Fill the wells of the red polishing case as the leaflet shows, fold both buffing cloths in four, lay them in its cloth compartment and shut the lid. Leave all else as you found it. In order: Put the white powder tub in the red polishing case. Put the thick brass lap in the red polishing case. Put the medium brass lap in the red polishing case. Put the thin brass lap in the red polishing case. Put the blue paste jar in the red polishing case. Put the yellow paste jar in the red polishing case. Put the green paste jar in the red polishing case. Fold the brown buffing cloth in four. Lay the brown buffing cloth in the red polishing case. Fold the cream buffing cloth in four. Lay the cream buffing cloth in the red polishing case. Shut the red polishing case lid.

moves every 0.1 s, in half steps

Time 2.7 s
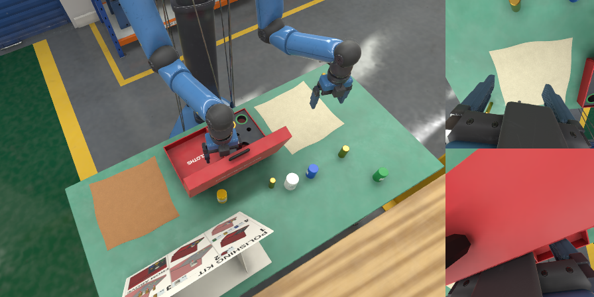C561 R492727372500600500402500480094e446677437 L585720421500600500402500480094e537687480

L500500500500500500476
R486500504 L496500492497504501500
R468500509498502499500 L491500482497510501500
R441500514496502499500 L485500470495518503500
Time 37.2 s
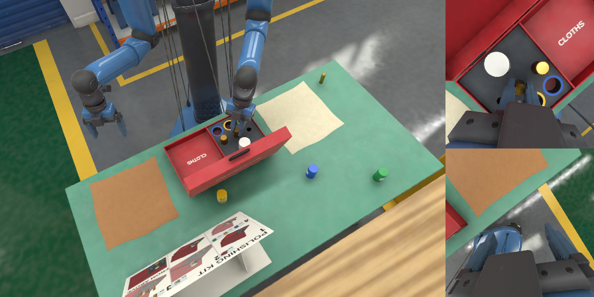C561 R391727396501598481400500495094e422689478 L504742405486594469408500540020e527688502

L499510502
L499508502
L500506500
L500504500
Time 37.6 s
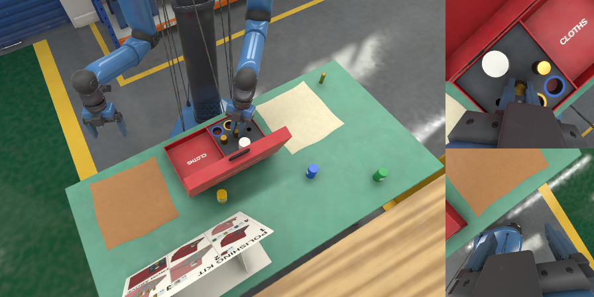C561 R391727396501598481400500495094e422689478 L504743405486594469408500540020e527688502

hold
hold
L500502500500500500510
L500502500500500500509
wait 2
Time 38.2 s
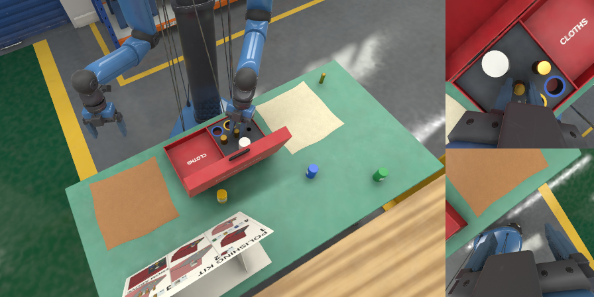C561 R391727396501598481400500495094e422689478 L504744405487594468408500540030e527688502

hold
hold
L500492500
L500476500
L502458501500500500515
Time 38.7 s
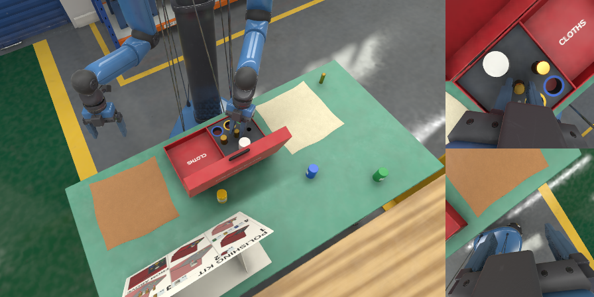C561 R391727396501598481400500495094e422689478 L504742405486594468408500540029e527688502

L507442504
L524444512502498501500
L557466527504496499500
L581486541505494497500
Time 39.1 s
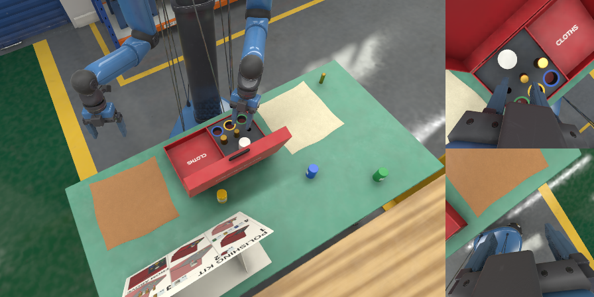C561 R391727396501598481400500495094e422689478 L511731408487594470408500538044e527688504

L592494547505494497500
L594494547505494497500
L593496545505494497500
L593498545508494496500
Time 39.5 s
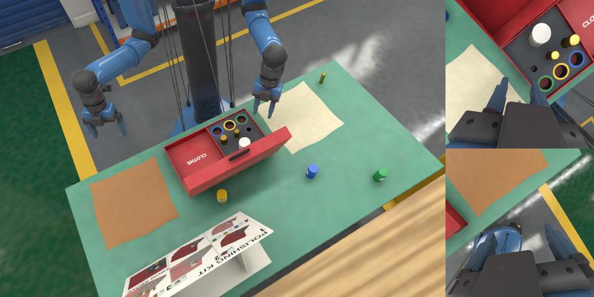C561 R391727396501598481400500495094e422689478 L531730418489596472406499534044e522687512

L593496545508494496500
L595498545508492496500
L594498547508492496500
L593498551509494497500
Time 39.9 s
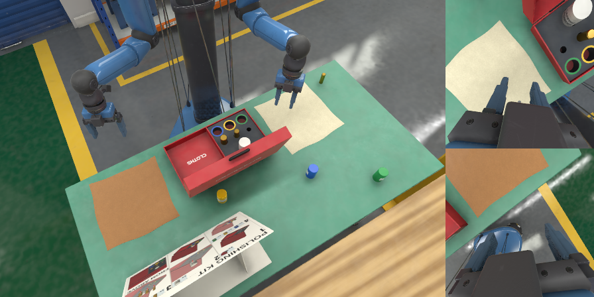C561 R391727396501598481400500495094e422689478 L551729429492597477404499529044e516687510

L592500555509492497500
L589502556509490497500
L586504559509490497500
L582504564508490496500
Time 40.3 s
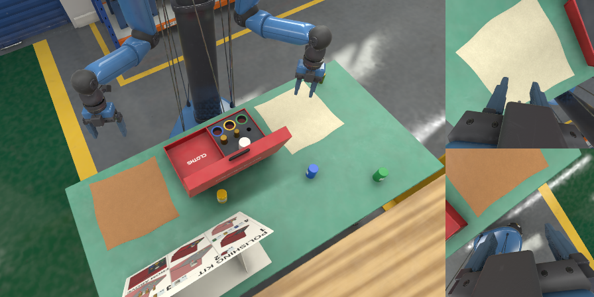C561 R391727396501598481400500495094e422689478 L571729441495598483403499523044e516688503

L578506571506490496500
L573508574505488497500
L567510578503484499500
L560512580499482497500
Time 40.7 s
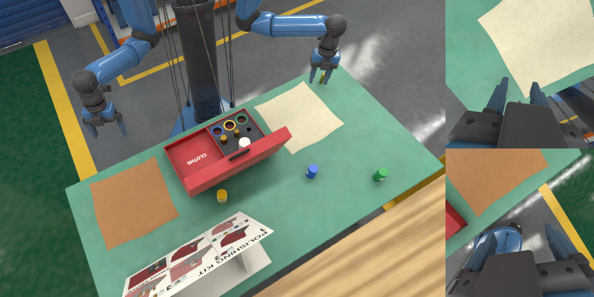C561 R391727396501598481400500495094e422689478 L587731457497599484401499513044e517688498

L553512578498482499500
L546510567500486500500
L535508549501490498500
L521506532501494498500
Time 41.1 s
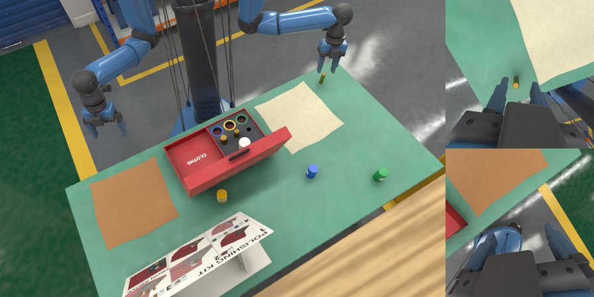C561 R391727396501598481400500495094e422689478 L596733472499598482400499502044e519689495

hold
hold
hold
L499514502
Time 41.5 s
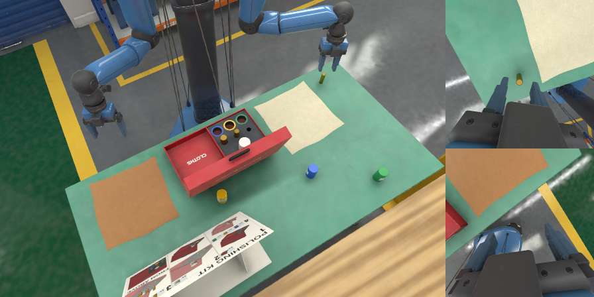C561 R391727396501598481400500495094e422689478 L597733474500599483400500502044e520689495

L499530502
L499540502
L499542502
L498538499
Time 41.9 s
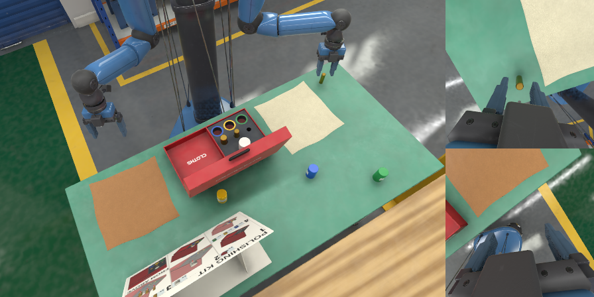C561 R391727396501598481400500495094e422689478 L597741474499599483400500502044e519689495

L498530499
L500516500
hold
hold
L500500500500500500463
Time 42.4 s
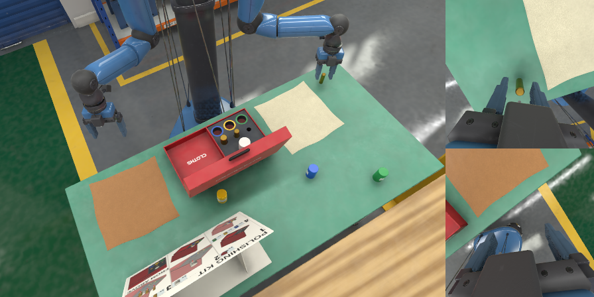C561 R391727396501598481400500495094e422689478 L597745474500599483400500502044e518689495

hold
hold
hold
hold
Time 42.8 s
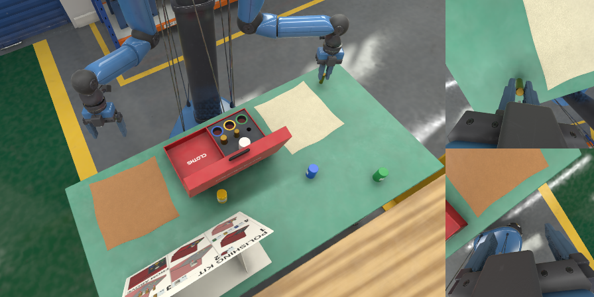C561 R391727396501598481400500495094e422689478 L597745474500599483400500502016e518689495

hold
hold
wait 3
L499478502
L498454499
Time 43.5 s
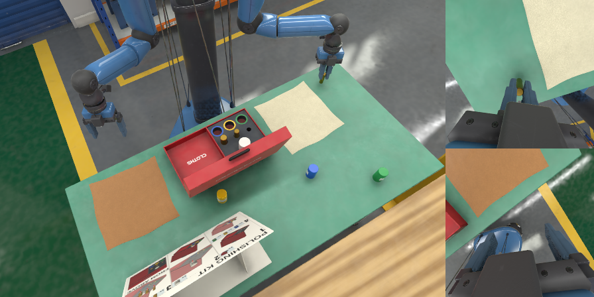C561 R391727396501598481400500495094e422689478 L597744474500599483400500502015e518689495

L494430492
L486416479
L469428452502500501500
L454452428504502501500
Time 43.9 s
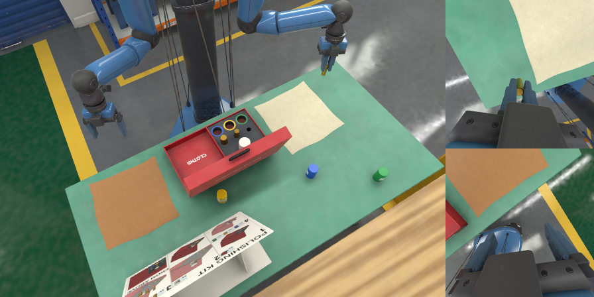C561 R391727396501598481400500495094e422689478 L594728468500599484400500501015e518688496

L442474418504504501500
L437488416502504501500
L430494418
L424496423497500501500
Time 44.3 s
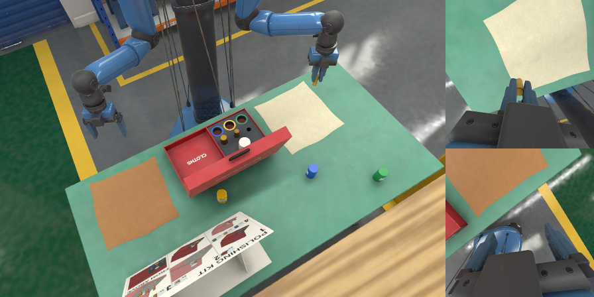C561 R391727396501598481400500495094e422689478 L580724450500599487400501504015e516688501

L418500427
L415500432496498501500
L409502437
L408504441
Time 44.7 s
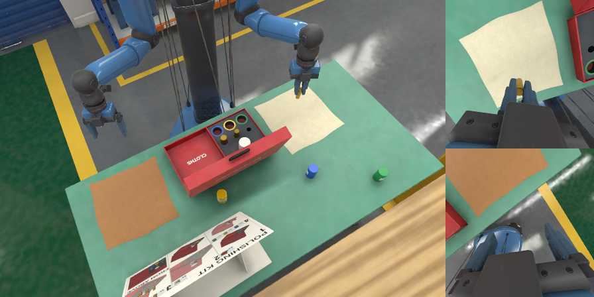C561 R391727396501598481400500495094e422689478 L561724435501599485400501502015e517688507

L406504446496500501500
L403506448495498503500
L403506450
L403504450
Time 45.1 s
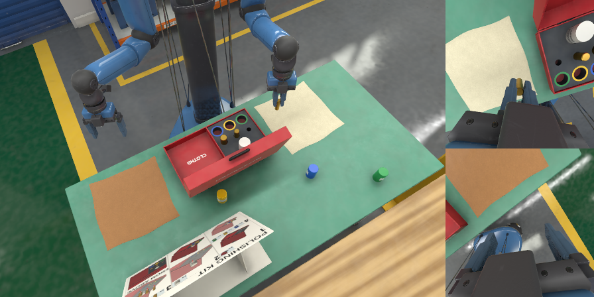C561 R391727396501598481400500495094e422689478 L540725424501599484400501501015e522688509

L403504448
L405508448
L421522458
L442534471
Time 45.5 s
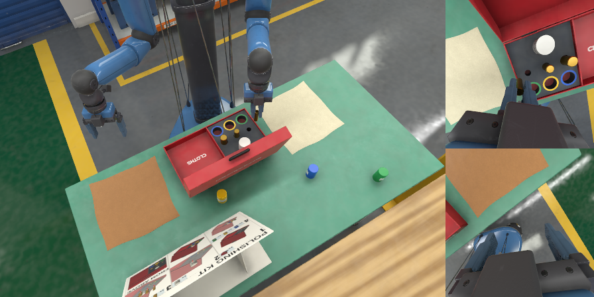C561 R391727396501598481400500495094e422689478 L521728414501599484400501501015e526689501

L468540483
L487536494
L498522499
hold
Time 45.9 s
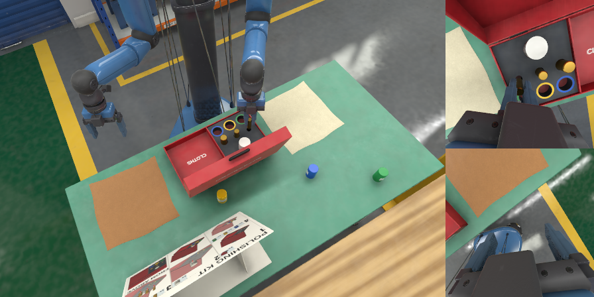C561 R391727396501598481400500495094e422689478 L517735411500599483400500501015e526689500

hold
L500500500
hold
L499504502
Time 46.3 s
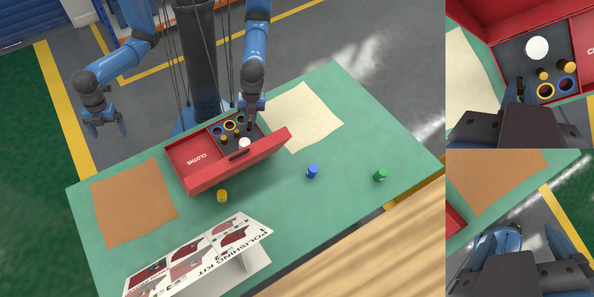C561 R391727396501598481400500495094e422689478 L517735411500599483400500501015e526689500

L499508502
L499510502
L500510500
L500510500
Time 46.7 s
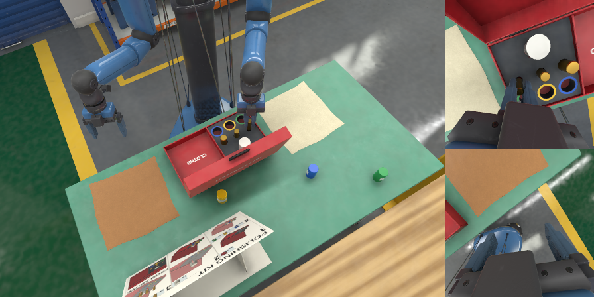C561 R391727396501598481400500495094e422689478 L517738412500599483400500501015e526689500

L500510500
L500510500
L500510500
L500510500
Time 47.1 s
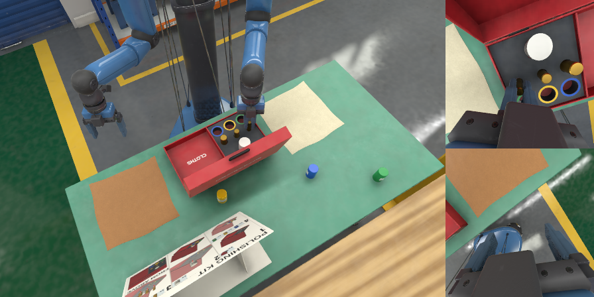C561 R391727396501598481400500495094e422689478 L517740411500599483400500501015e526689500

L500510500
L500510500
L499510502
L499510502
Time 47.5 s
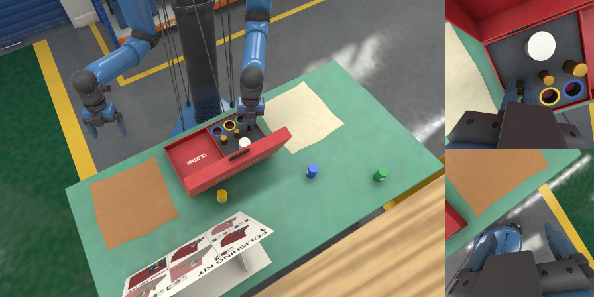C561 R391727396501598481400500495094e422689478 L517743412500599483400500501015e526689501

L500510500
L500510500
L500506500
hold
hold
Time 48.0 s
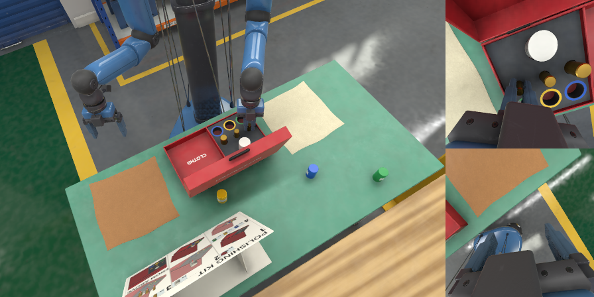C561 R391727396501598481400500495094e422689478 L517744412500599483400500501015e526689501

L500502500500500500510
L500502500500500500509
hold
hold
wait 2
